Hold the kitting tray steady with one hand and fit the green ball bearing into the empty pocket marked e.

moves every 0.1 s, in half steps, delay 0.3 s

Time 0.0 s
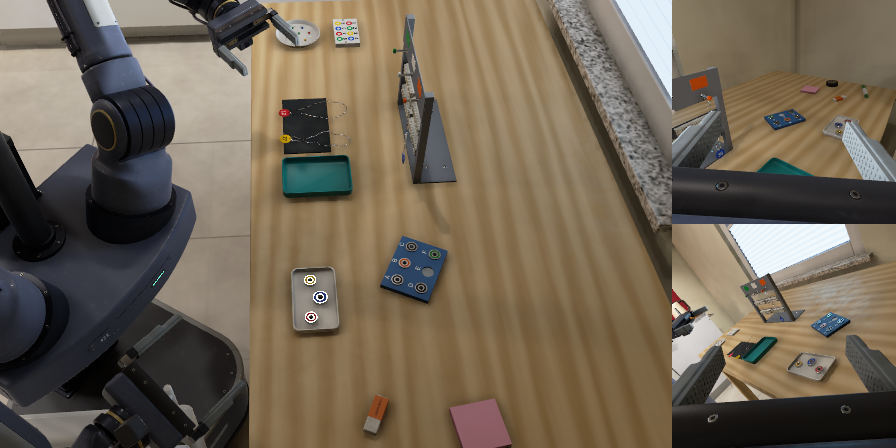C552 R462707356562507578570541441110e386638328 L474704506563507423423511438110e384652519

hold
Le484514504
Le464538511
R498498500 L498498500e448556515
Le448562515
Le452568514
Le458570513
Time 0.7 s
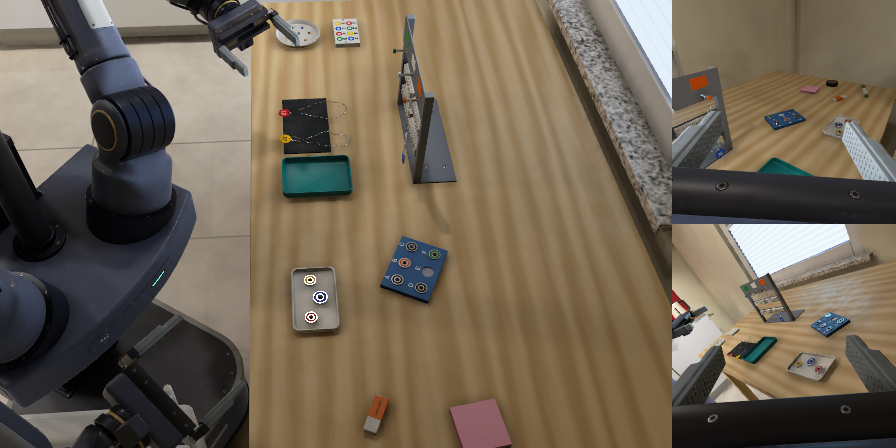C552 R462707356562507578570541441110e386638328 L474704506563507423423511438110e381655521

Le462572512
R502500501 L501500496500500500460e469560510
R510502508496498499500 L509500487501496504460e484530504
R525504516492496500500 L522500474504492507460
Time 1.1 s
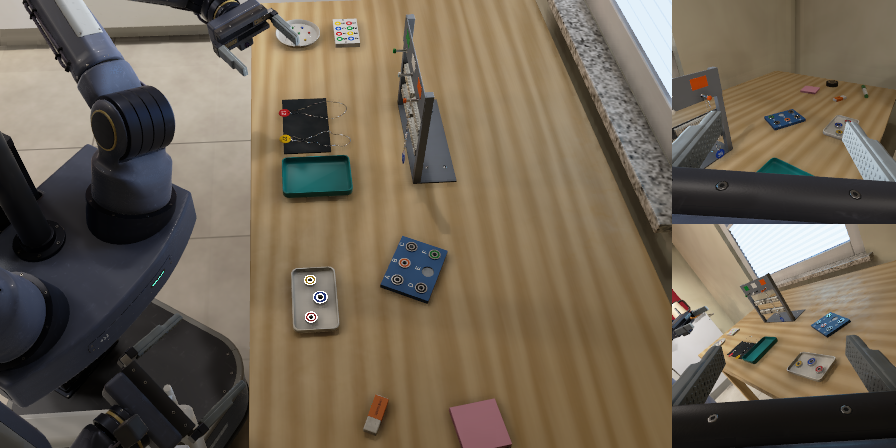C552 R462707356562507578570541441110e386638328 L474704506563507423423511438110e371669524

R545508530485492500500 L540502455505486513500
R561514545479488499500 L558504436507480519500
R576516555475486500500 L569504423510476522460
R582516558473486500500 L572504418510476524460
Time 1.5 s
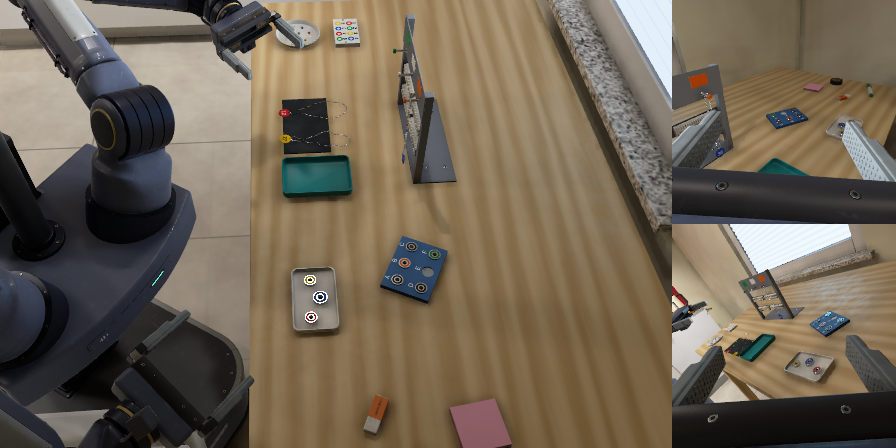C552 R467708360559511580572538441110e389638329 L479704501567512426426509434096e368673524

R585518559471486499500 L574506416510474524463
R585518561471486499500 L574506416510474524500
R585516561473486499500 L572506416510474524500
R582518558473486499500 L570506419510474524500
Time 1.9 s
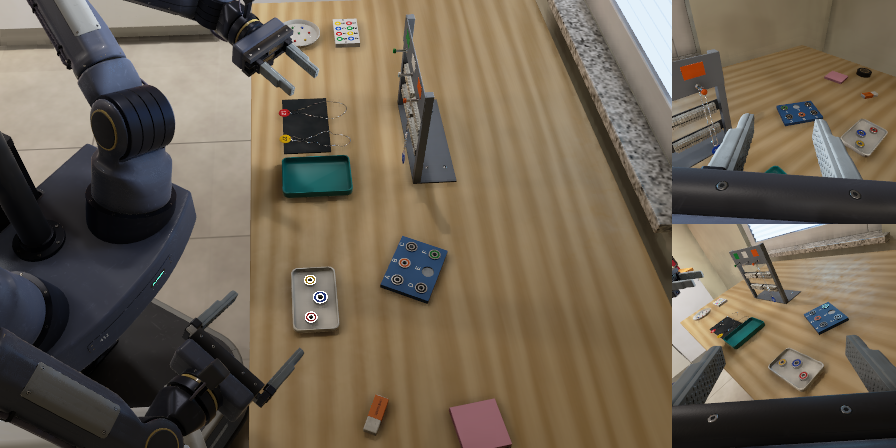C552 R482711370552525582577528443110e397639332 L492705487574527438435503424045e374662522

R582522558473486499500 L572506416510474524500
R578526557473488500500 L570508419508474525500
R577530559473488500500 L570512419510474522500
R572534556475488498500 L569518423509476520500
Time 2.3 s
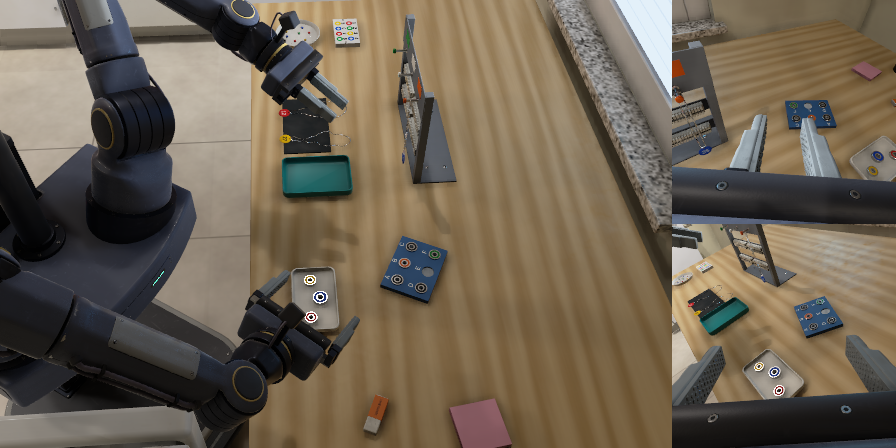C552 R500715382543541581584517448110e411643340 L507707469577545455450499413030e393646519

R569540555479488497500 L568524425509478518500
R563544554481490499500 L567536430507480519500
R559552553484492500500 L565546436506482517500e609488399
R552558551485494500500 L560552444506486515500e601504409
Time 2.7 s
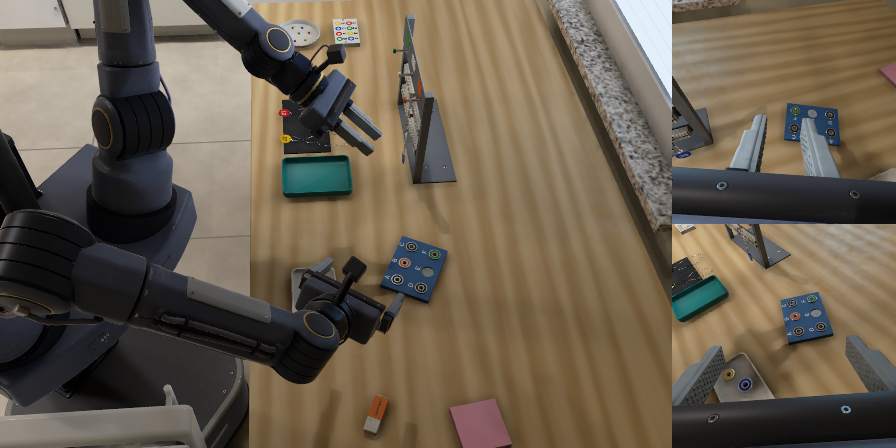C552 R516722394535555576588507454110e426649351 L522710453575560472466498406030e419630501

R545564549487494499500 L555562455505488513500
R535566543489494499500 L550564461504490509500
R528568538 L545570472501492506500
R520562532496500499500 L537566483500496502500
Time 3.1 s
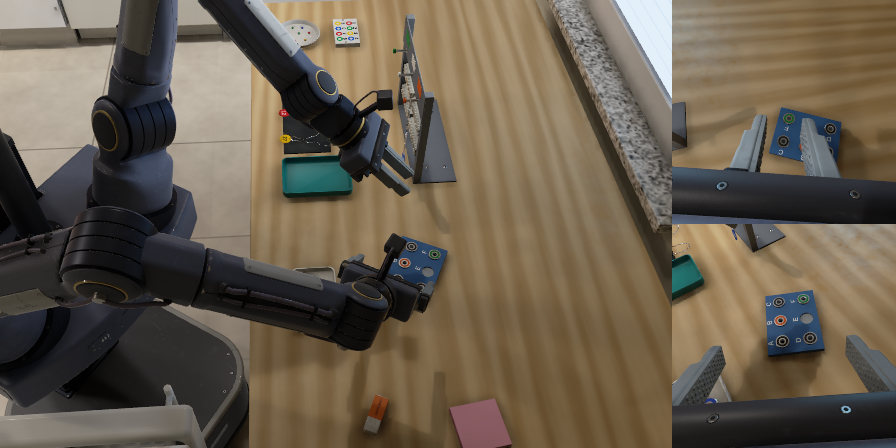C552 R529734406530564571591503459110e438662362 L536721440569570484478499402030e442626479

R510546524498500499500 L525552492
R503526514 L514528497
R499512504 L503512497500500500500
hold
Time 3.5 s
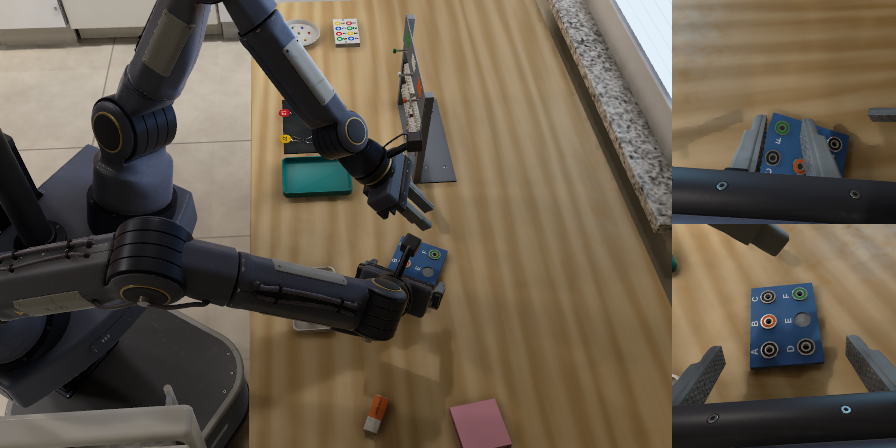C552 R535748413529567568592501461110e446675370 L545736435567573489483500401030e459632466

hold
hold
hold
hold
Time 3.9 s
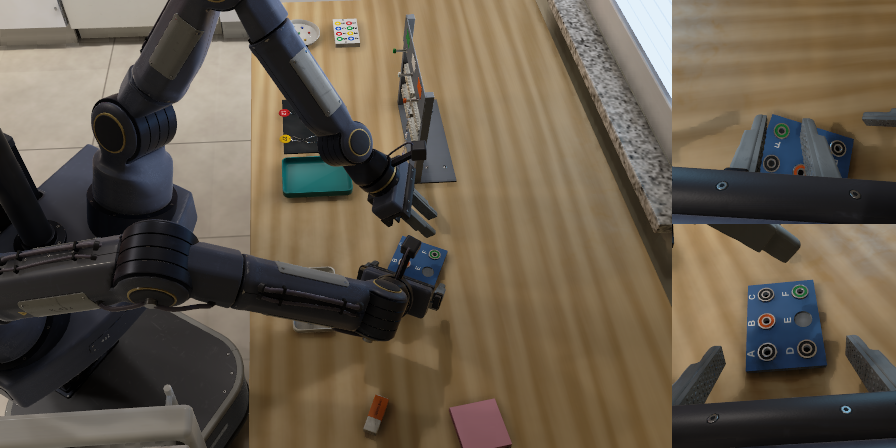C552 R535750414529567569592500461110e447678371 L546739434567573489483500401030e463635465

R496496499 L496496499
hold
hold
R498498499
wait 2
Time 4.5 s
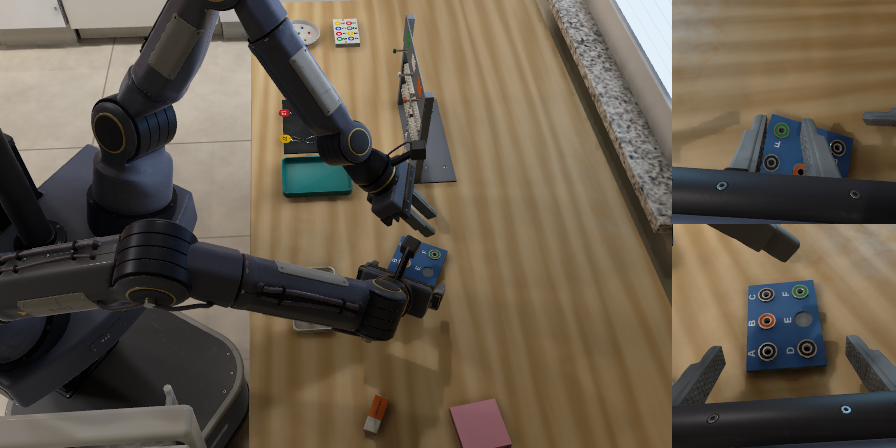C552 R535750414529567569592500461110e447677370 L546738434567573489483500401030e463635465

R499506502 L498502500
R500518506 L502508500
R500530508 L508522498
R501538506 L513534495
R499538504 L516542496
R499528502500500500465 L516542496
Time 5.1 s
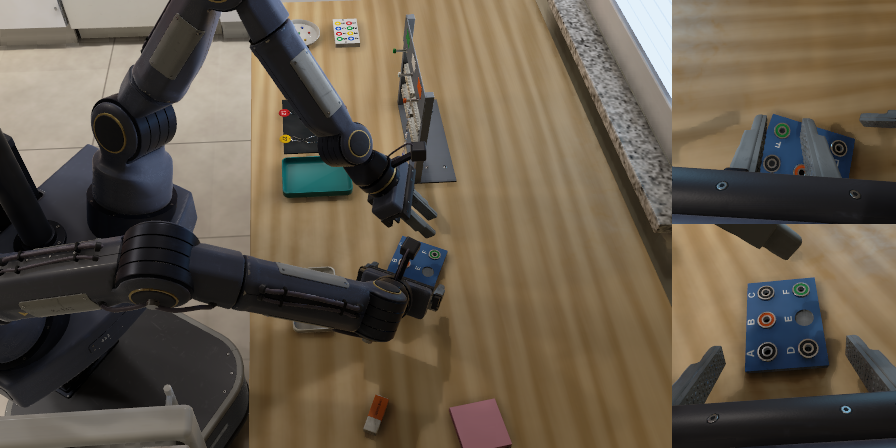C552 R535753415529567569592500461110e447679371 L547740434567573488483500401030e464635466

R498514500 L512538497
L509536496
L506526499
L502520500
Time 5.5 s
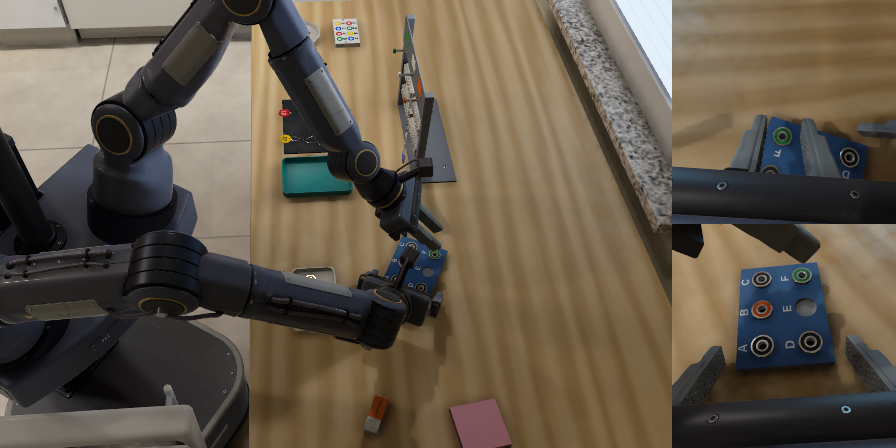C552 R536760416529567568592500461110e449684371 L550749434567573489483500401030e472641466

L498510499
L498504499
hold
hold
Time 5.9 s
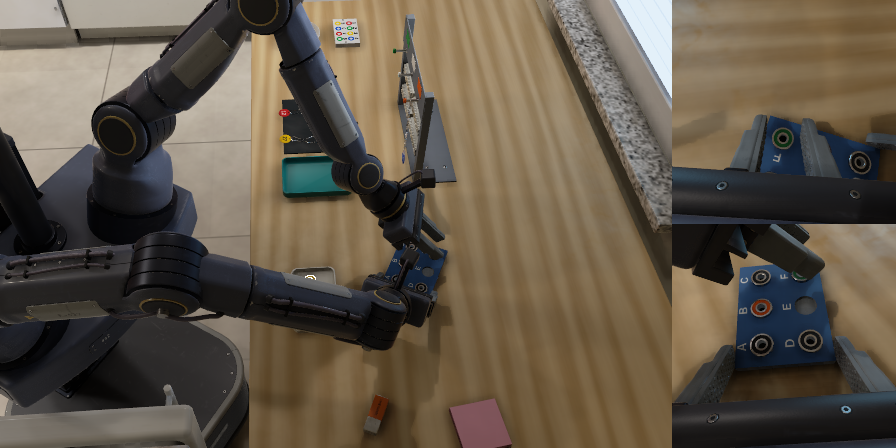C552 R536760416529567568592500461090e449685371 L552754433567573489483500401030e477646467

L498504499
L498512499
L498514500
L498510500
L498506500
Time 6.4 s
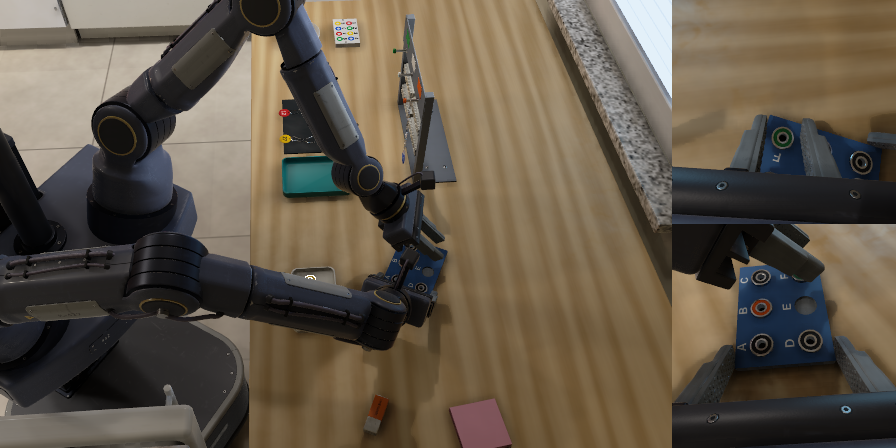C552 R536760416529567568592500461090e449685371 L552756433567573489483500401030e479648468

hold
hold
L498496499500500498479
hold
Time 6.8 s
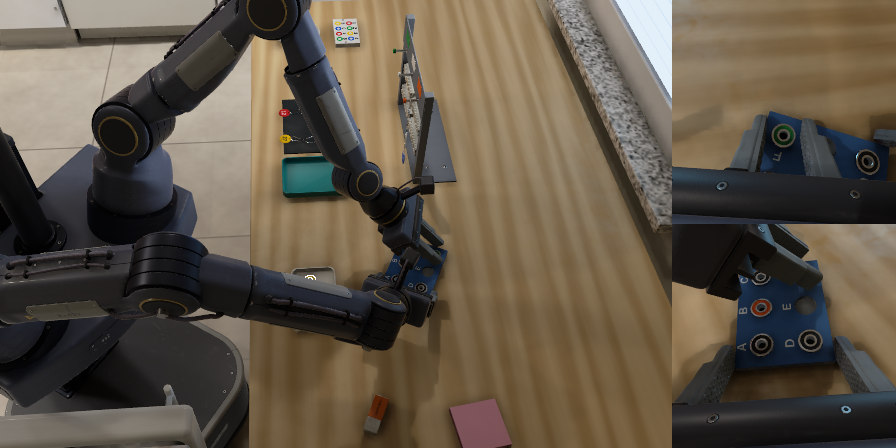C552 R536760416529567568592500461090e449685371 L552758433567573489483500401030e480649468

hold
hold
hold
hold
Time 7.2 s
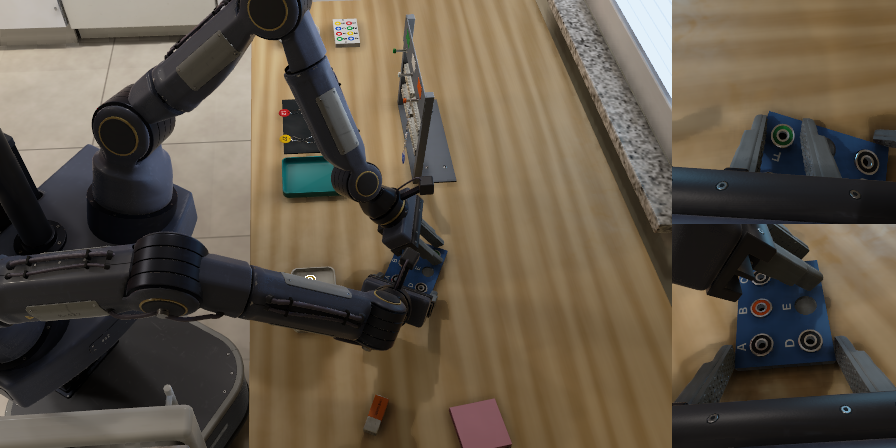C552 R536760416529567568592500461090e449685371 L552758433568573488483500401026e480649468

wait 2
L498492500
L498486499
L494482493501500504500
L490482484502500508500
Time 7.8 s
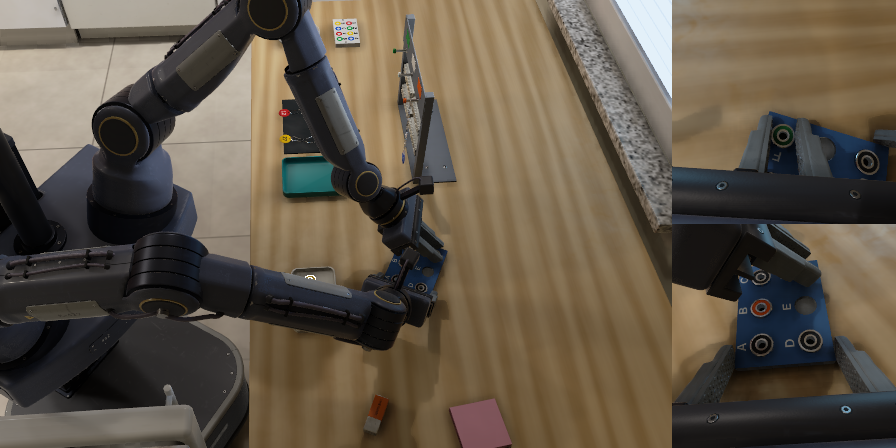C552 R536760416529567568592500461090e449685371 L552758433568573488483500401021e480649468

L487486472503500512500
L483494463503500514500
L483502463503502512500e480490410
L486508468502500510500e484498421
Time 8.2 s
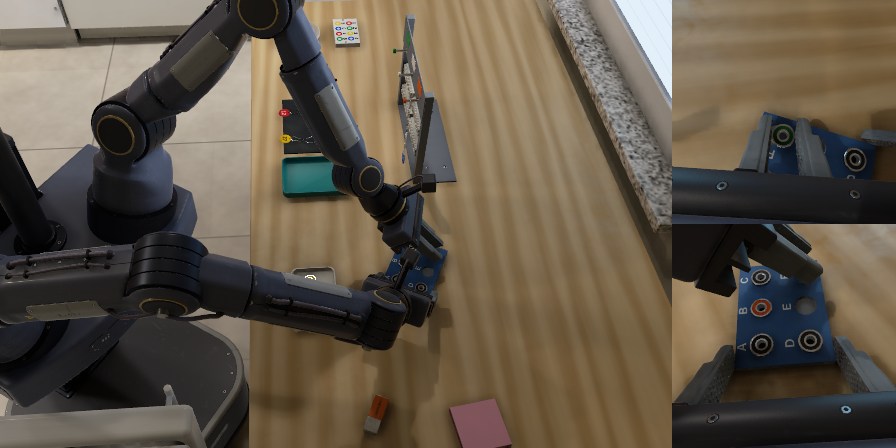C552 R536760416529567568592500461090e449685371 L551755431565575489483500401021e477646465

L492508484e495504456
L494506493e502506485
Le504504499
hold
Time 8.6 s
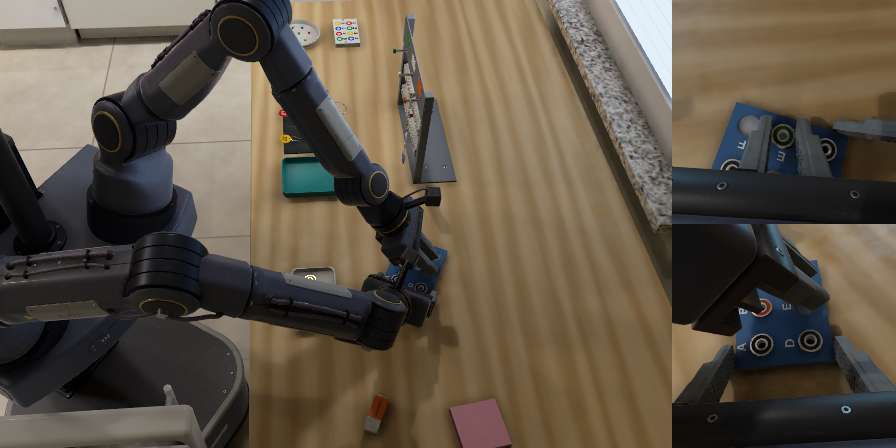C552 R536760416529567568592500461090e449685371 L548756424558581490483500401021e473644449

hold
L498502499
L498506499500500498500
hold
L500502500
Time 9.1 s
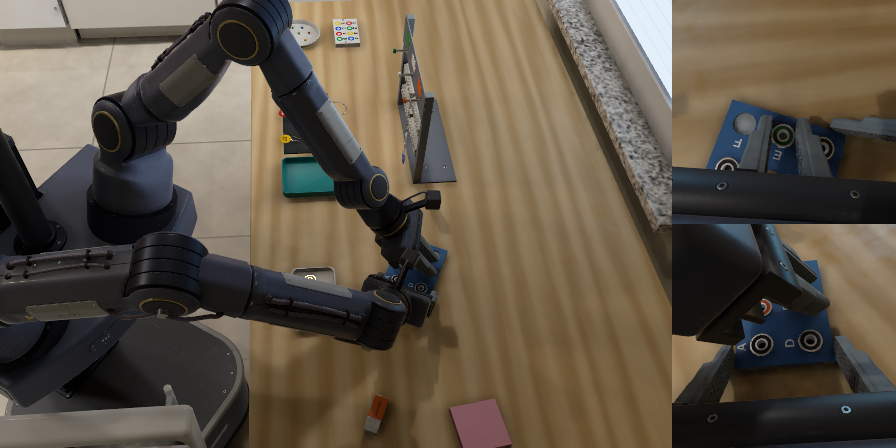C552 R536760416529567568592500461090e449685371 L548756424558581490483500401021e473644448

L498504500499500496500
L496502501498500490500
L497500503497500488500
L498498500499500488500
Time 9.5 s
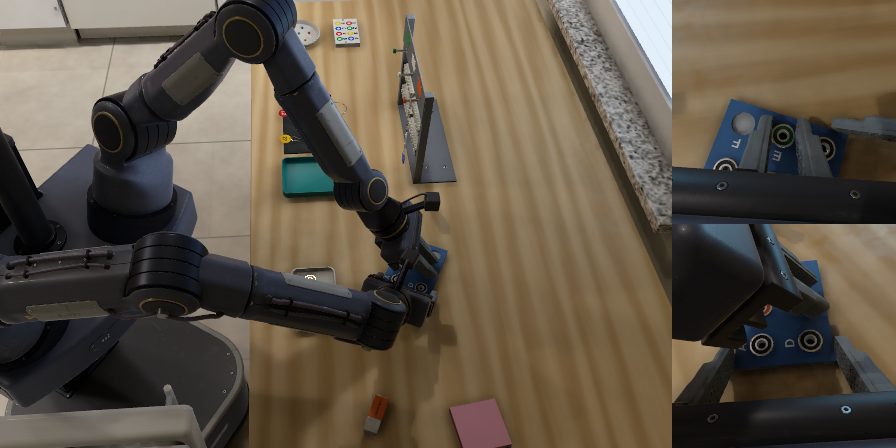C552 R536760416529567568592500461090e449685371 L548757424559580490483500401021e475645450

L498498499499500488500
L498500499498500490500
L496502499499500494500
hold
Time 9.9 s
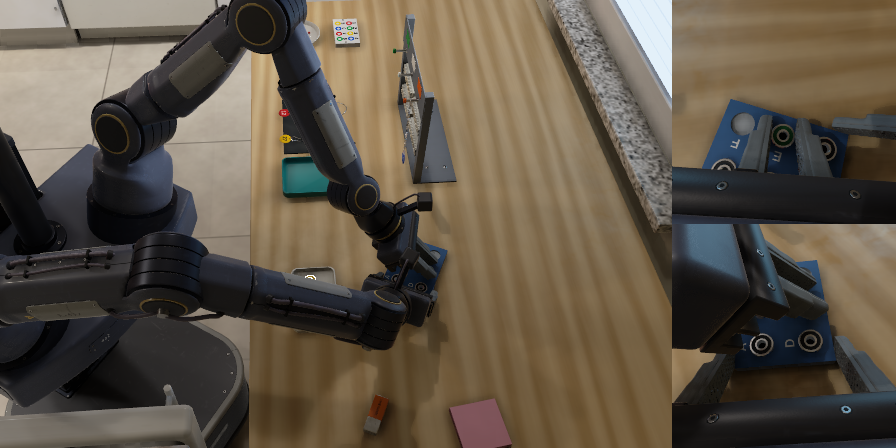C552 R536760416529567569592500461090e449685371 L548758424566575489483501401021e479648459

hold
hold
L498498500500500500500
hold
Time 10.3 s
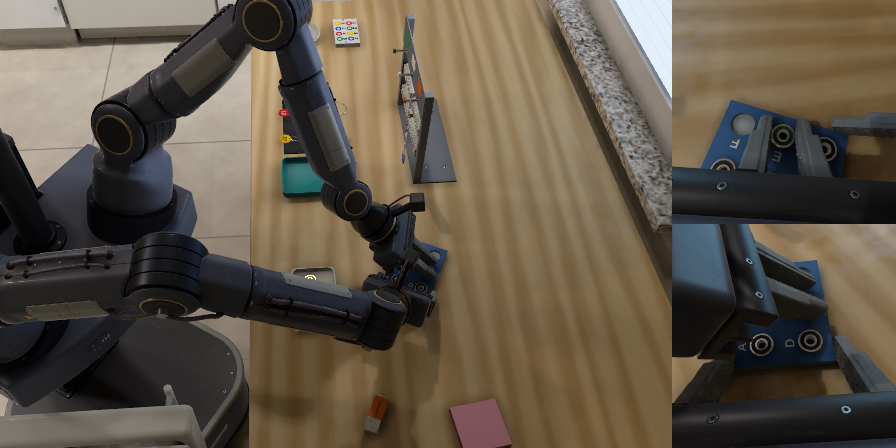C552 R536760416529567568592500461090e449685371 L548758424569572488483500401021e480649461

hold
hold
L498498499500500500510
L498498499500500500509
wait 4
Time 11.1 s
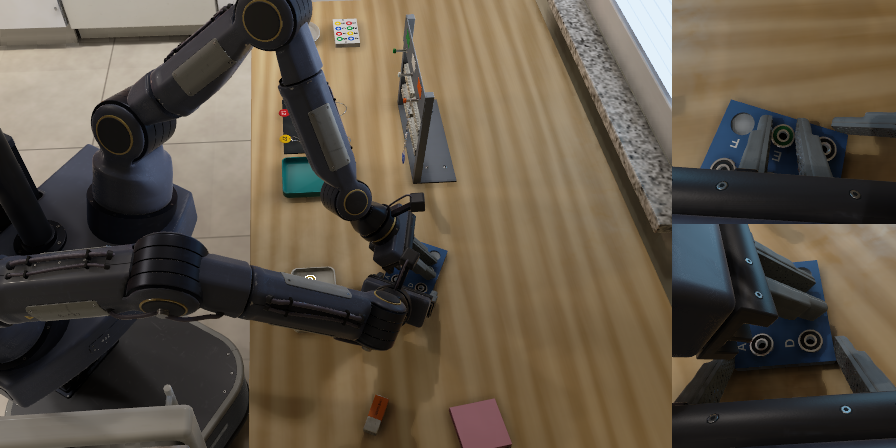C552 R536760416529567568592500461090e449685371 L548758424568572488483500401023e480649461

R498498499500500498520 L498496500
L498490500
R498498499500500500500 L498480500
L496466499
L491452498500502502530
L484436502
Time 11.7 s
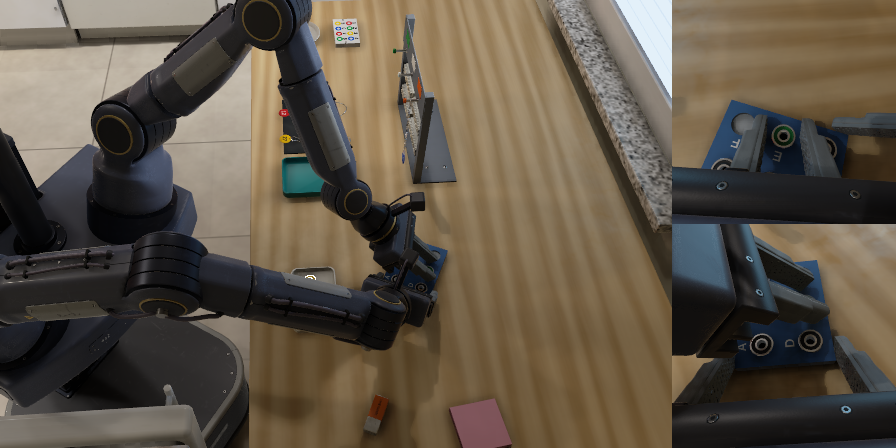C552 R536760416529567568592500461090e449684371 L548757424568572488483500401030e479648461

L474428502500500500500
L466424504
R496494501 L462428505
R496484501 L460432506
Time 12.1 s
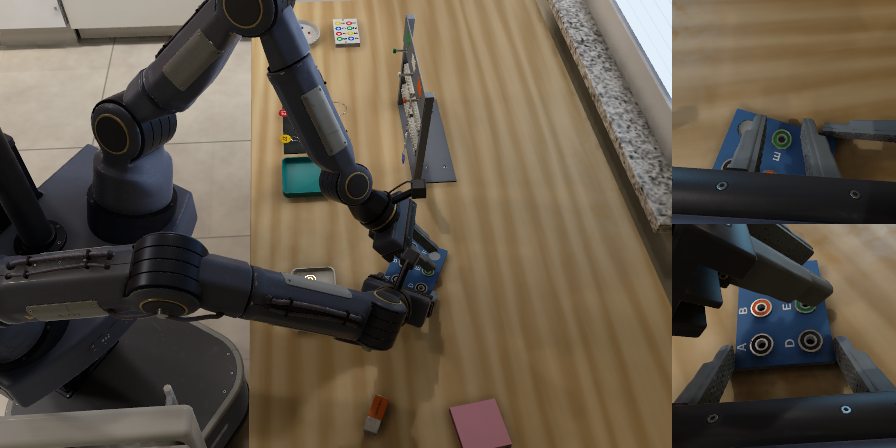C552 R536760416529567568592500461090e449685371 L547748424568573488482500402038e472641461

R497468497 L464444505
R495450489 L474458504
R489440480 L486476501
R484434469 L492488500
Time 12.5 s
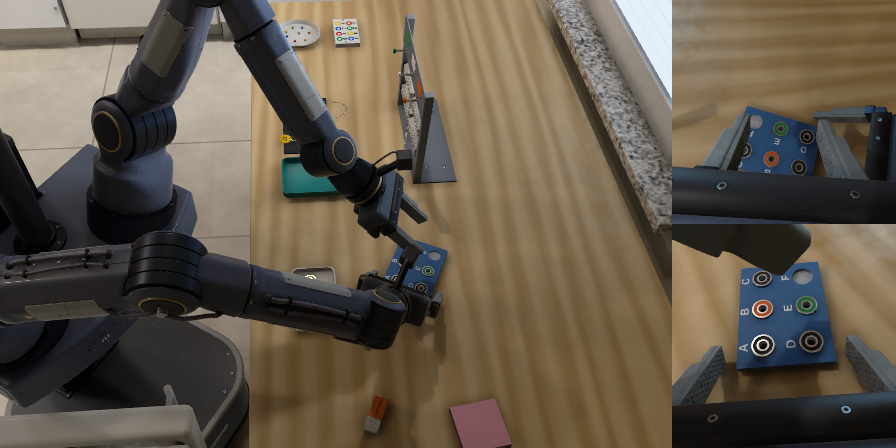C552 R536759416529567568592500461110e449684371 L539733426568572488483500402060e458632465

R484440467 L496496499
R487456472
R492474484
R496486493
